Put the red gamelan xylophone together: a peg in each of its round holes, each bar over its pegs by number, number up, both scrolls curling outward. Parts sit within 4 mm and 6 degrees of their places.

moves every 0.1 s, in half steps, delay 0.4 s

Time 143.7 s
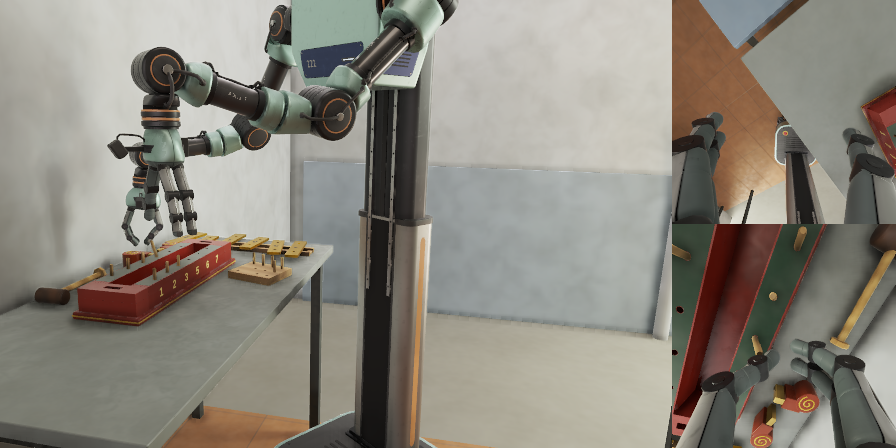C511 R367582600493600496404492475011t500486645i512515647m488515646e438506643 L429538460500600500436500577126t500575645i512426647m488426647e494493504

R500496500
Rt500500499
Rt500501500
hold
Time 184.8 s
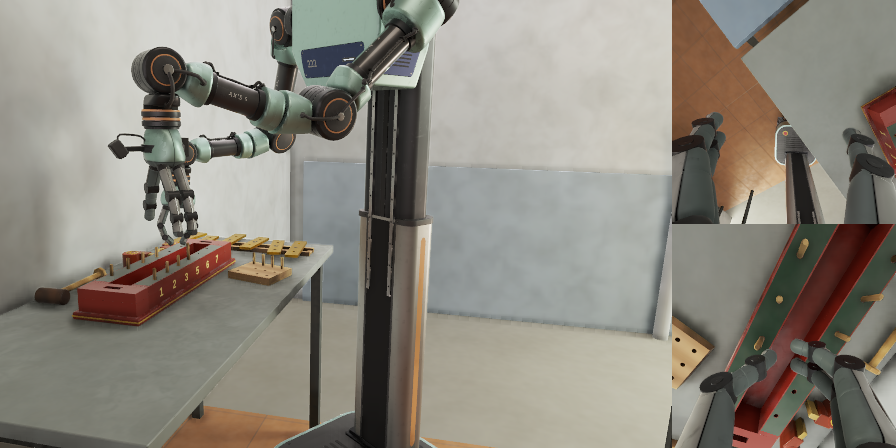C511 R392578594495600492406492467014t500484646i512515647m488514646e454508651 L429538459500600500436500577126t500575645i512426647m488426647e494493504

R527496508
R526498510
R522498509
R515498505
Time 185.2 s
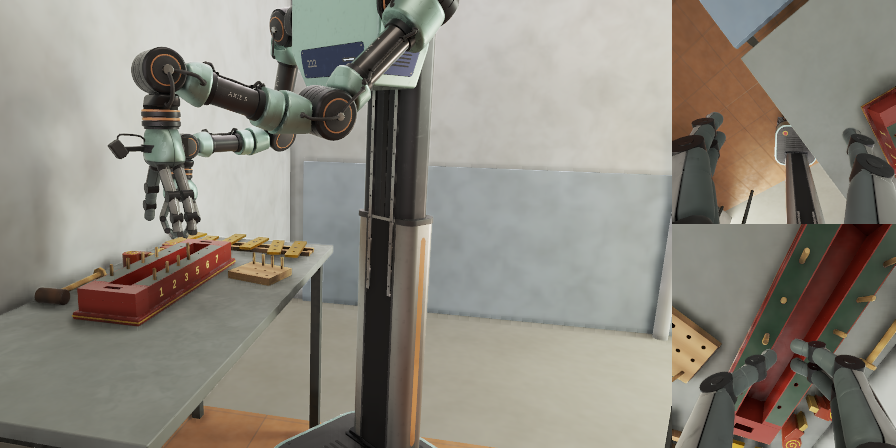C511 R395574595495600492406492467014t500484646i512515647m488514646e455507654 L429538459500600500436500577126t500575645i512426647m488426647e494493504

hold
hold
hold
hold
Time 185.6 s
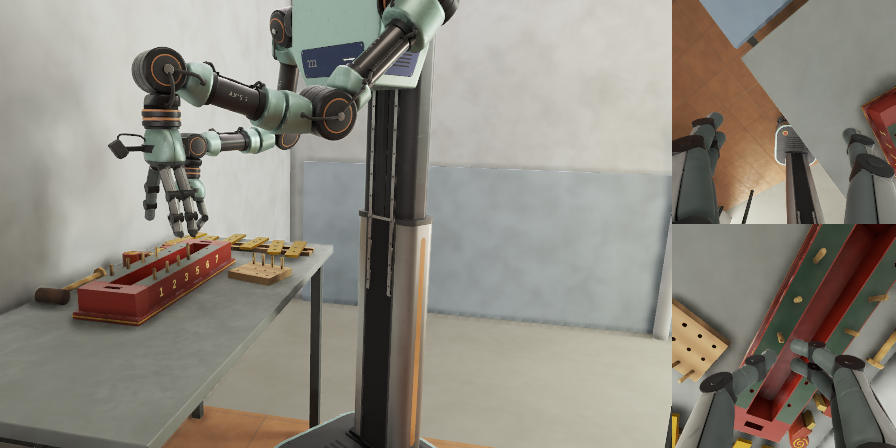C511 R399574596495600492406492467014t500484646i512515647m488514646e458506657 L429538459500600500436500577126t500575645i512426647m488426647e494493504

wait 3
R495502494503500490500
R489506486508500479500
R485506479510498474500
R485504479509498476500
R490506484508498481500
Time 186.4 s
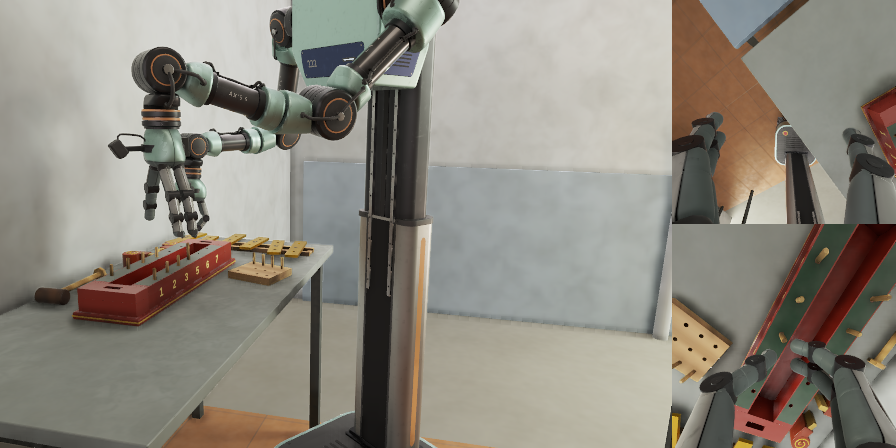C511 R399575596495600492406493467014t500484646i512515647m488514646e457506656 L429538459500600500436500577126t500575645i512426647m488426647e494493504

R498508493504500487500
R502508499502500494500
R503508503
hold
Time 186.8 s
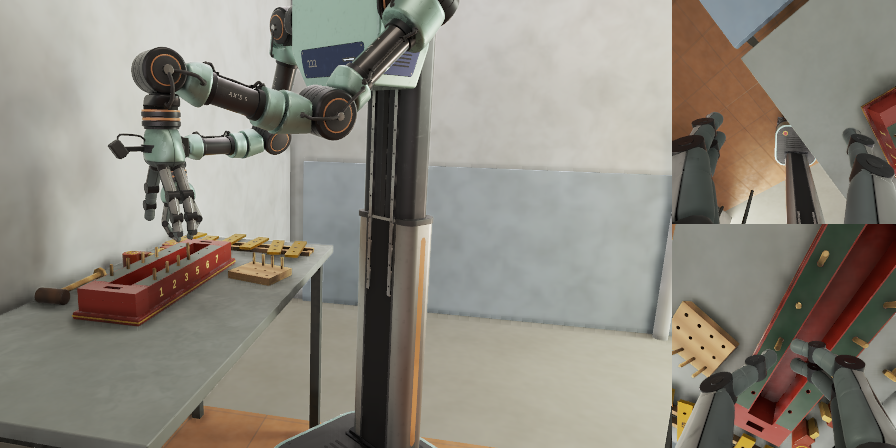C511 R396576592513599499407512466014t500484646i512515647m488514646e449510643 L429538459500600500436500577126t500575645i512426647m488426647e494493504

R502502501
hold
hold
hold
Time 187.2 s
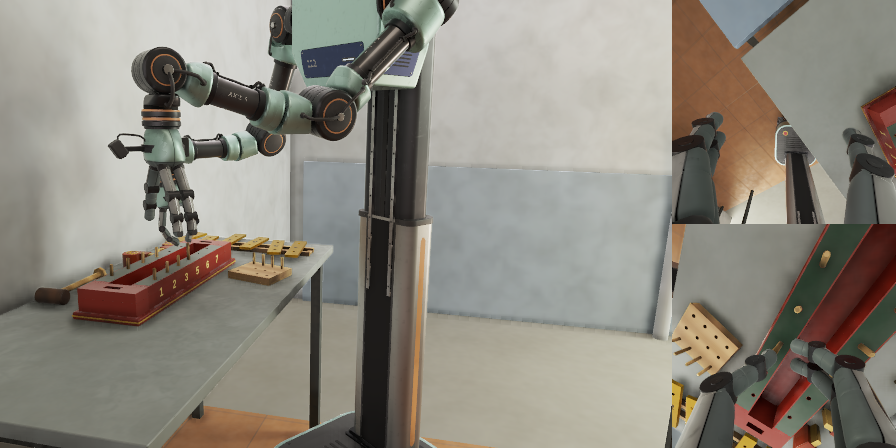C511 R396578592517598500407516466014t500484646i512515647m488514646e448510641 L430538460500600500436500577126t500575645i512426647m488426647e494493504

R502502507
R501504511t500501500
hold
hold
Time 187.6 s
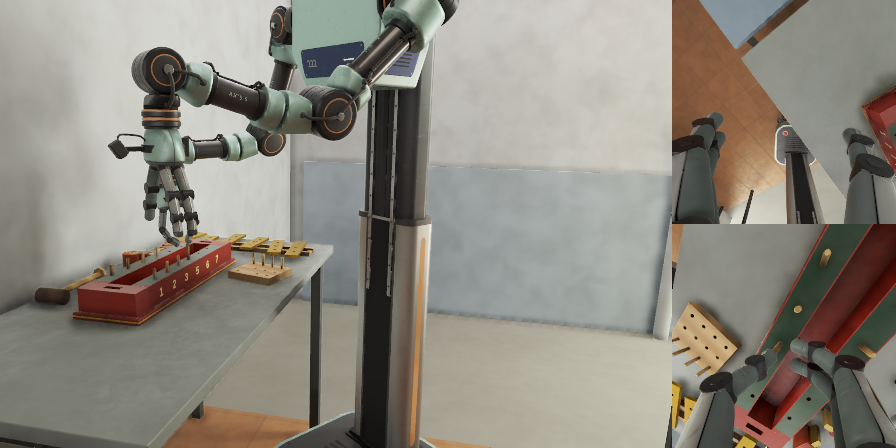C511 R396579592517598500407516466014t500484646i512515647m488514646e448510641 L429538459500600500436500577126t500575645i512426647m488426647e494493504

Rt500499500
hold
hold
R503504503t500499501
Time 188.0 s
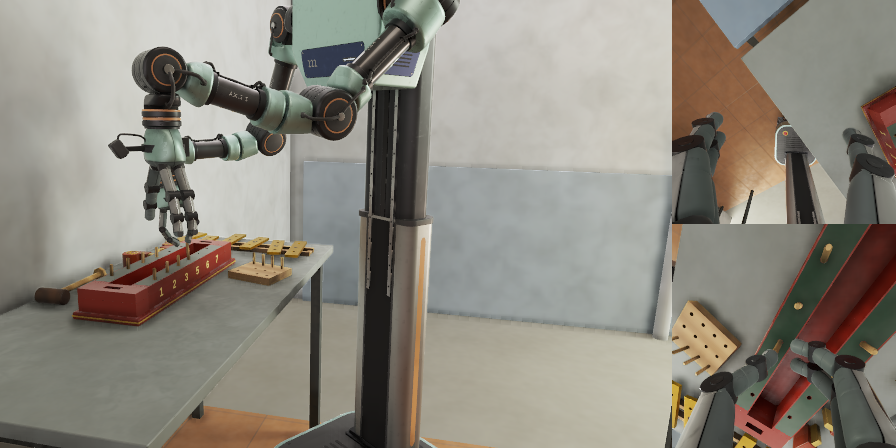C511 R396579593517598500407516466013t500485645i512515647m488514646e448510642 L430538459500600500436500577126t500575645i512426647m488426647e494493504

R503506503t500499501
R503506503
hold
Rt500498502
Rt500497502
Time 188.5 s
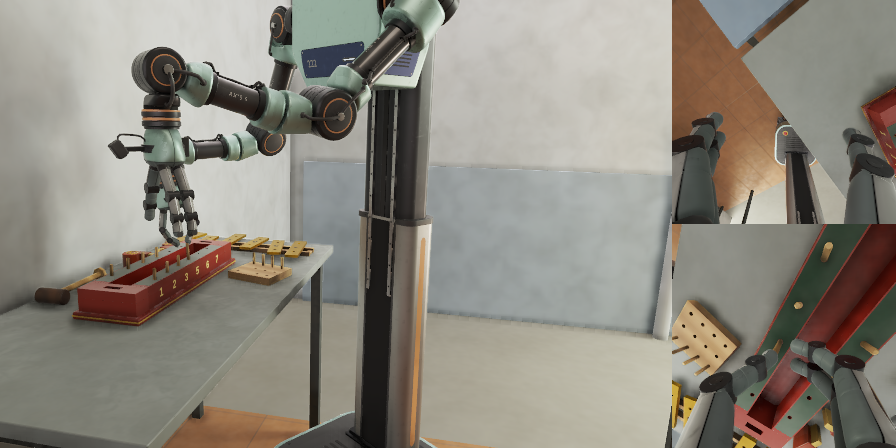C511 R396579593517598500407516466013t500485645i512515647m488514646e448510642 L430538459500600500436500577126t500575645i512426647m488426647e494493504

hold
R503506503
R503508503
hold
Rt500497501
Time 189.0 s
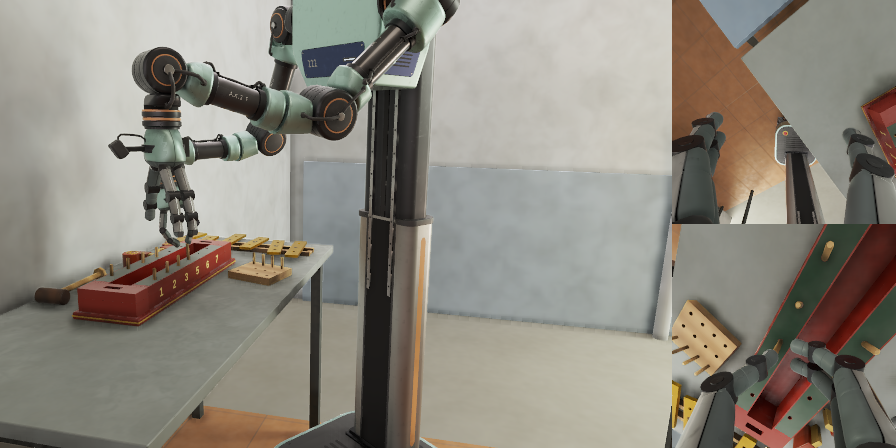C511 R396579593517598500407517466013t500485645i512515647m488514646e448510642 L430538459500600500436500577126t500575645i512426647m488426647e494493504

hold
hold
hold
R502508501
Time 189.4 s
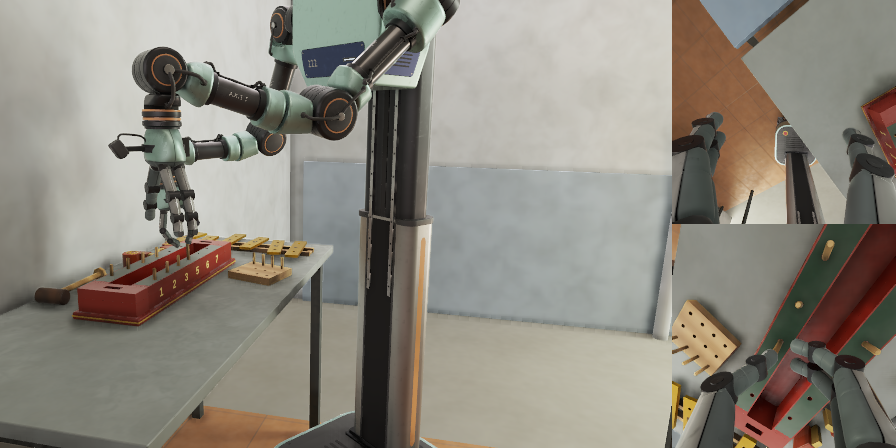C511 R396580593518598500407517466013t500484646i512515647m488514646e448510642 L430538459500600500436500577126t500575645i512426647m488426647e494493504

R502512501
hold
hold
hold
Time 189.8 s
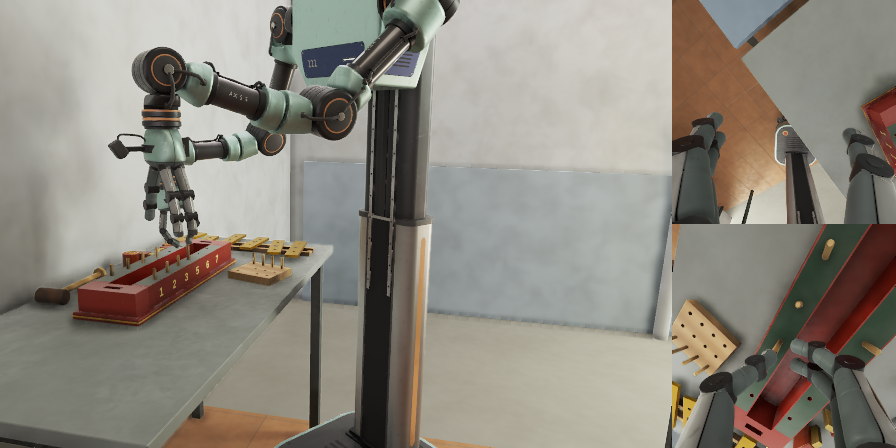C511 R396580593518598500408517466014t500483645i512515647m488514646e448510641 L430538459500600500436500577126t500575645i512426647m488426647e494493504

hold
R503514503
R503516503
Rt500500502
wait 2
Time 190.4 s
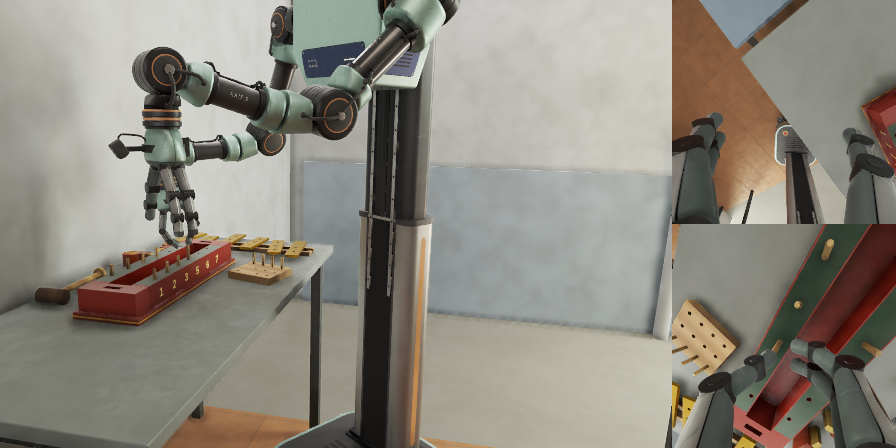C511 R396580593518598500408517466015t500483645i512515647m488514646e448510641 L430538459500600500436500577126t500575645i512426647m488426647e494493504

hold
R503516505
R503518505t500499501
hold
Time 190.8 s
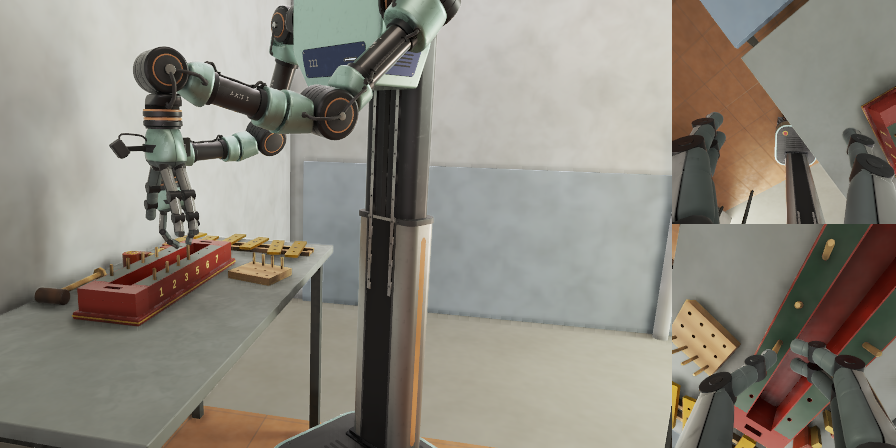C511 R396580593518598500408517466014t500484646i512515647m488514646e448510641 L430538459500600500436500577126t500575645i512426647m488426647e494493504

hold
hold
hold
R503516503
R503518503
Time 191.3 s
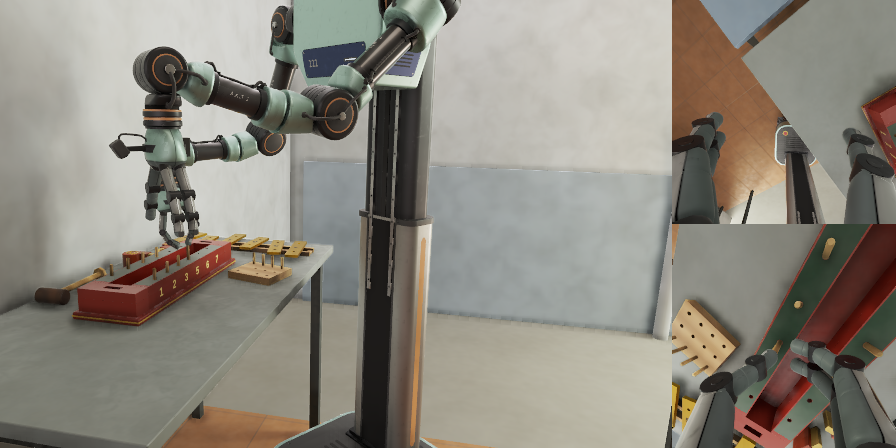C511 R396581593518598500408517466013t500484645i512515647m488514646e448510641 L430538459500600500436500577126t500575645i512426647m488426647e494493504

hold
hold
R503516503
Rt500498502
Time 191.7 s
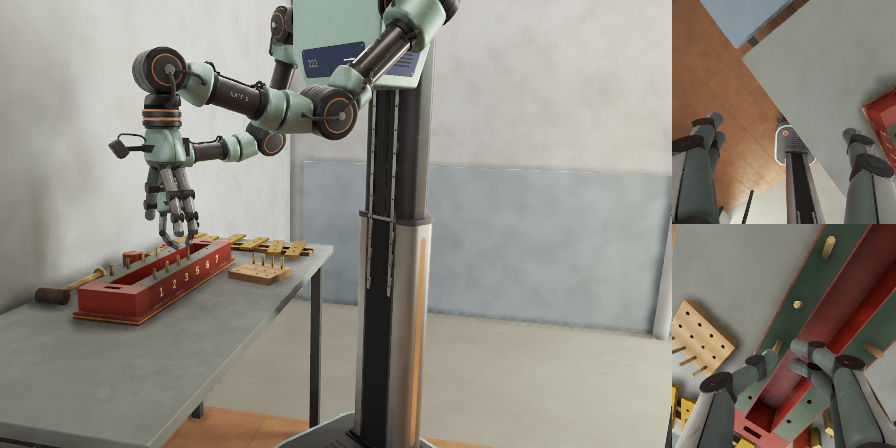C511 R396581593518598500408517466013t500484645i512515647m488514646e448510640 L430538459500600500436500577126t500575645i512426647m488426647e494493504

hold
R505520504
R505522504
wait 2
Rt500497503
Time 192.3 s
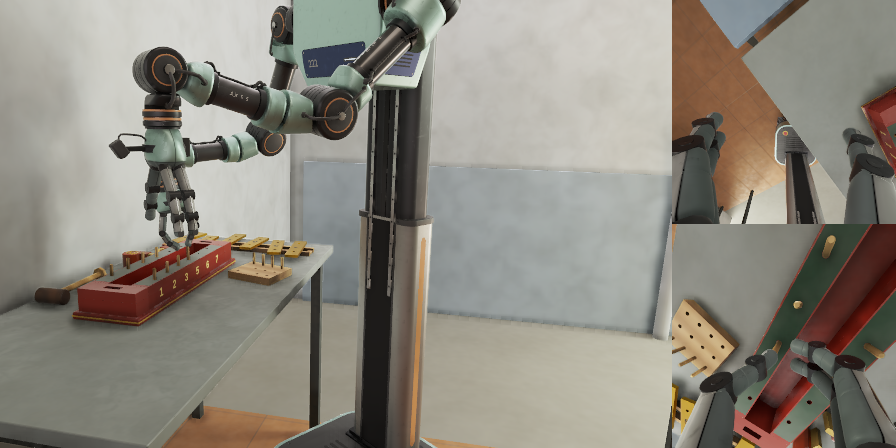C511 R396581593518598500408517466013t500484645i512515647m488514646e448510640 L430538459500600500436500577126t500575645i512426647m488426647e494493504

hold
R505520506t500496503
R505522506t500496502
R507524506
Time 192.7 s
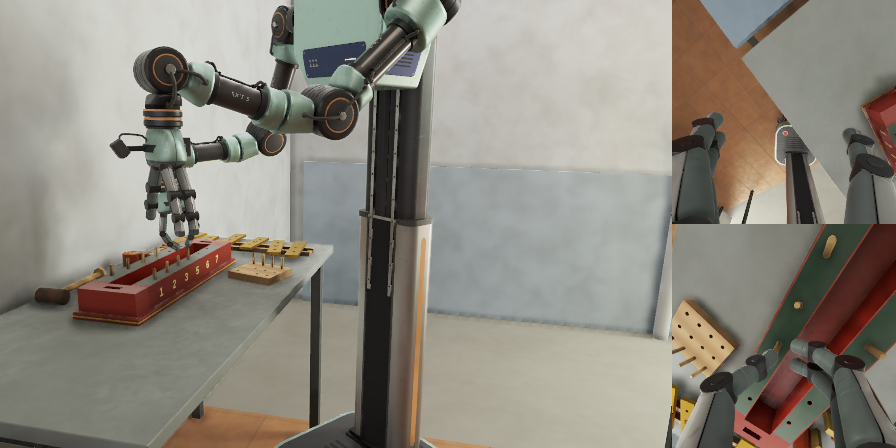C511 R396582593518598500408517466013t500485645i512515647m488514646e448510640 L430538459500600500436500577126t500575645i512426647m488426647e494493504

R507526506
R507528506
R505532506
R504536507
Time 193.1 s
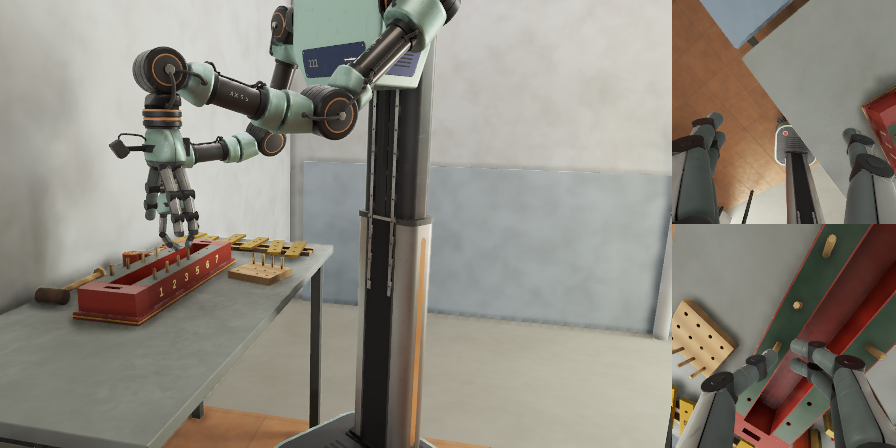C511 R396582593518598500408517466013t500484645i512515647m488514646e448510640 L430538459500600500436500577126t500575645i512426647m488426647e494493504

hold
Rt500496503
hold
hold
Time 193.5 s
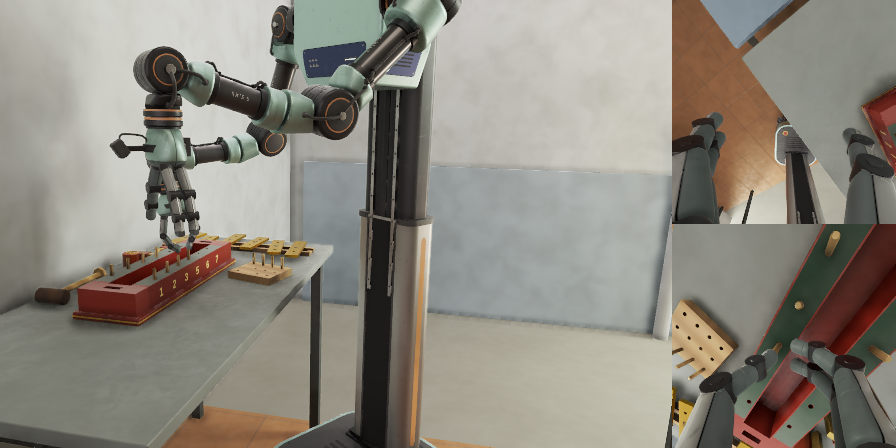C511 R396584593518598500408517466013t500484645i512515647m488514646e448510639 L430538459500600500436500577126t500575645i512426647m488426647e494493504

R505516506
R505504504
R504494501
R504484501
R508470502t500498502
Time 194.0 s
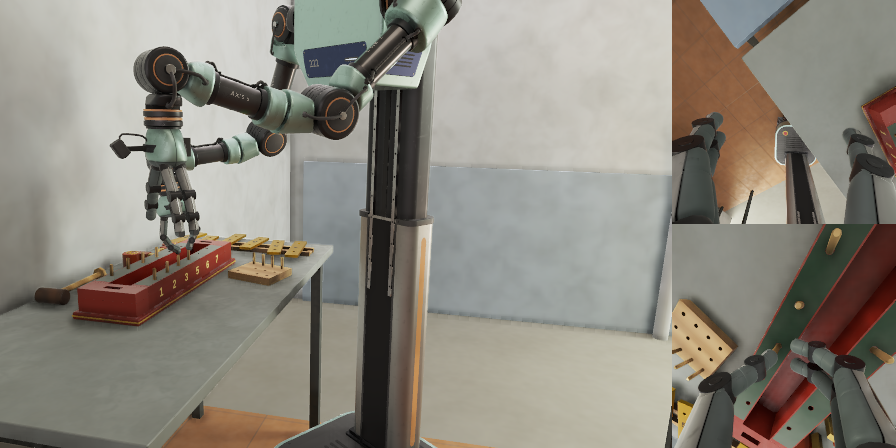C511 R396584593518598500408517466013t500484645i512515647m488514646e448511639 L430538459500600500436500577126t500575645i512426647m488426647e494493504

R512460508499498504500t500502499
R532466526498496508500t500503498
R554480550495494509500
R570492567495492511500
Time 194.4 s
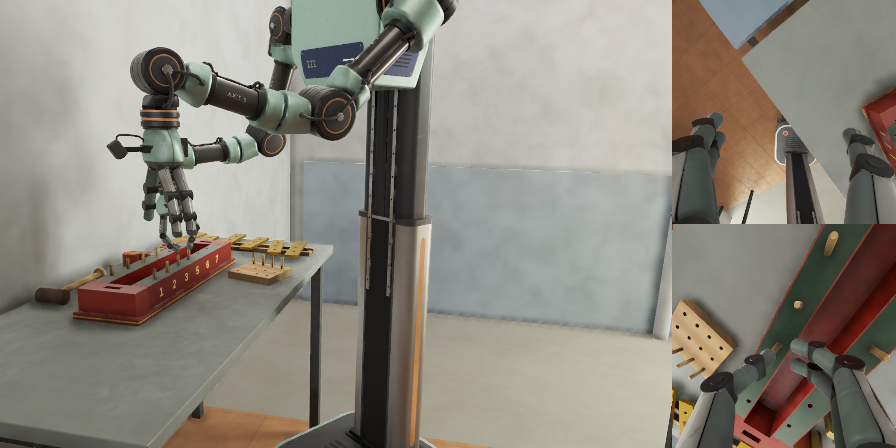C511 R396582594518598500408517466017t500481648i512515647m488514646e449510642 L429538459500600500436500577126t500575645i512426647m488426647e494493504

R580498576495492511500
R580500574495492511500
R579498572495492511500
R581502572495492511500
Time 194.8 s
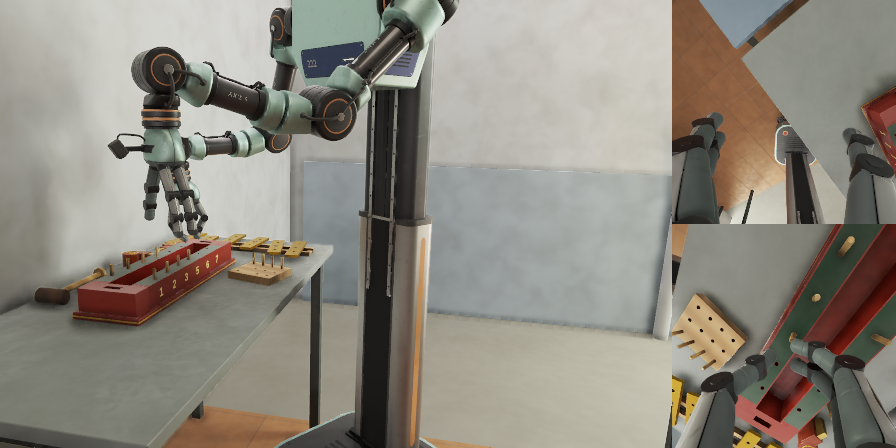C511 R404576601512599499408511462014t500483646i512515647m488514646e456504659 L429538459500600500436500577126t500575645i512426647m488426647e494493504

R581506572495492511500
R576512567495490511500
R568522560495492511500
R553540547496496507500
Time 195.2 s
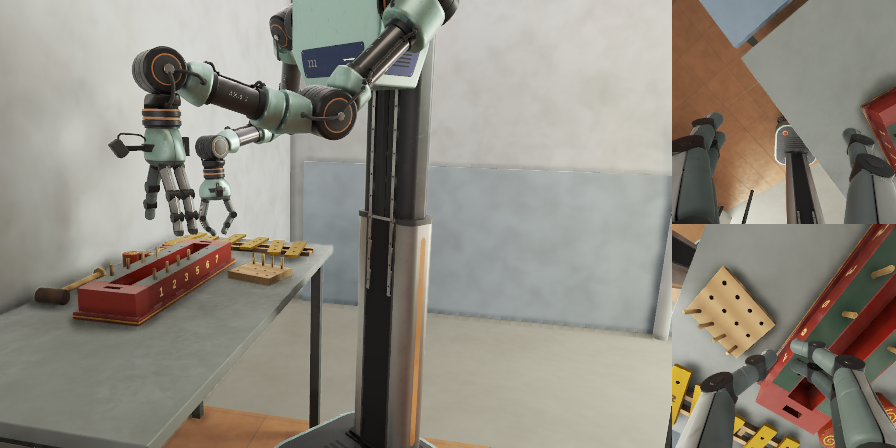C511 R421576616504600495410501457014t500483646i512515647m488514646e463487681 L429538460500600500436500577126t500575645i512426647m488426647e494493504

R536550532
R520550516
R507540504
R502522501
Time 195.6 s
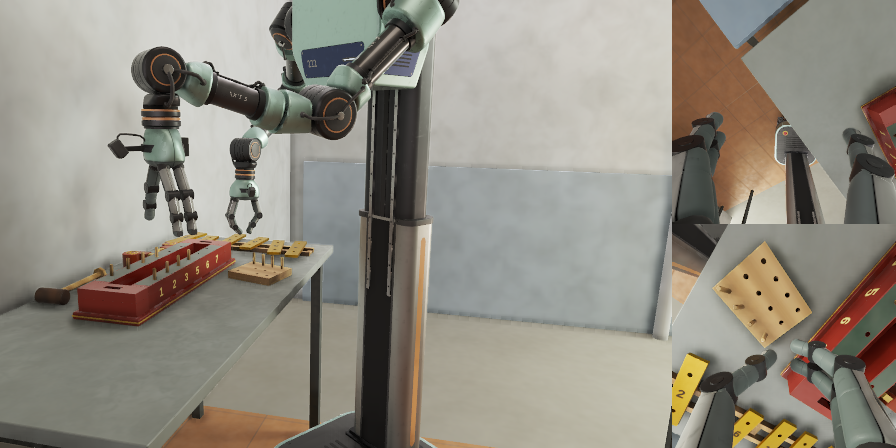C511 R435580630496600492413493452014t500483646i512515647m488514646e472475690 L429538460500600500436500577126t500575645i512426647m488426647e494493504

R502508501
hold
hold
hold
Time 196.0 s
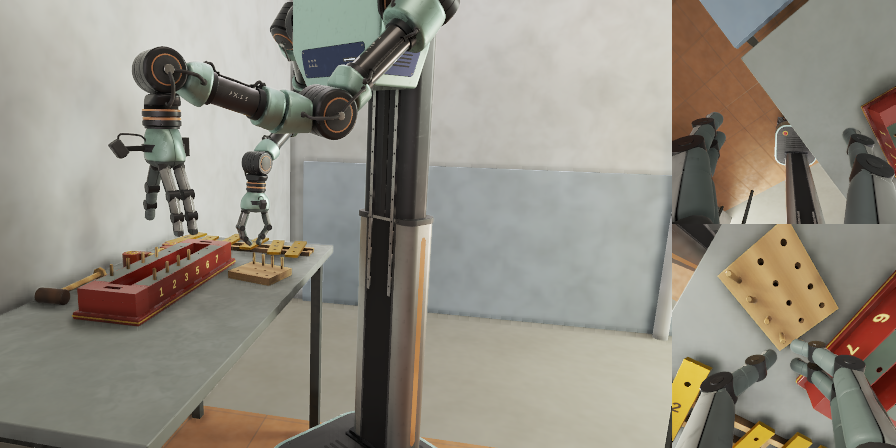C511 R439590633496600491413492451014t500483646i512515647m488514646e479480685 L429538459500600500436500577126t500575645i512426647m488426647e494493504

hold
R501508498
R501518496
R502524499
R502522499
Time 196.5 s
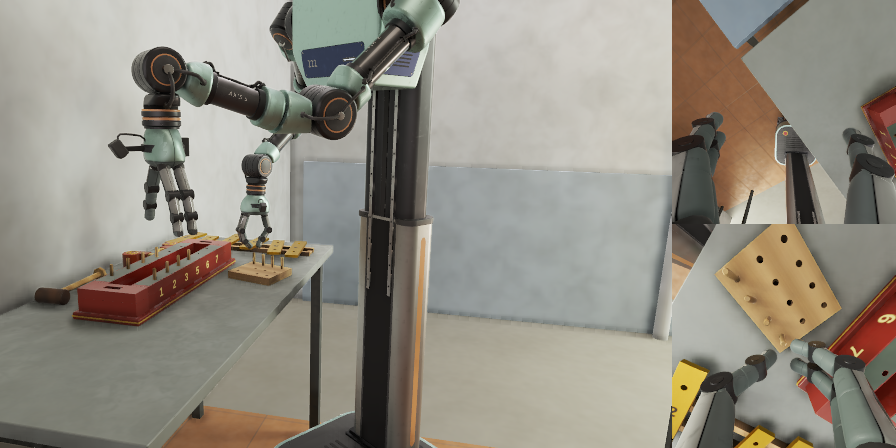C511 R439590633496600491413492451014t500483646i512515647m488514646e479481685 L429538459500600500436500577126t500575645i512426647m488426647e494493504

R502520499
R502516499
R502508501
R504504501
